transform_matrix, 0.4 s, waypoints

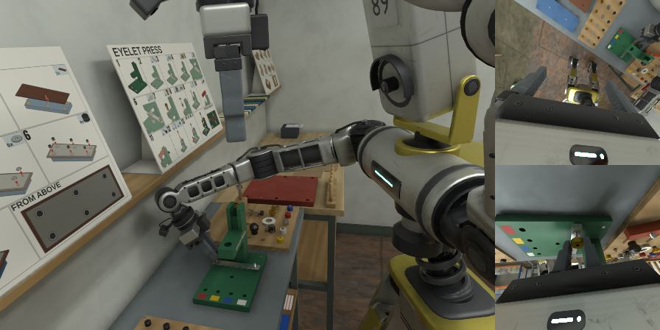R 479 -229 884, -50 0 -87, 0 -100 0, 23. L 376 147 1347, 0 0 -100, 0 -100 0, 110. Base. Camera 369 530 1429, -1 -94 -35, -100 4 -8
right matrix: 0.867 0.000 -0.499 0.479 -0.001 -1.000 -0.003 -0.229 -0.499 0.003 -0.867 0.884; gripper: 0.023
left matrix: 1.000 0.001 0.001 0.376 0.001 -1.000 -0.001 0.147 0.001 0.001 -1.000 1.347; gripper: 0.110
base: 0.000 0.000 0.000

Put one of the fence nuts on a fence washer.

right matrix: 0.867 0.001 -0.498 0.479 -0.001 -1.000 -0.003 -0.229 -0.498 0.003 -0.867 0.871; gripper: 0.001
left matrix: 1.000 0.001 0.001 0.376 0.001 -1.000 0.000 0.147 0.001 0.000 -1.000 1.347
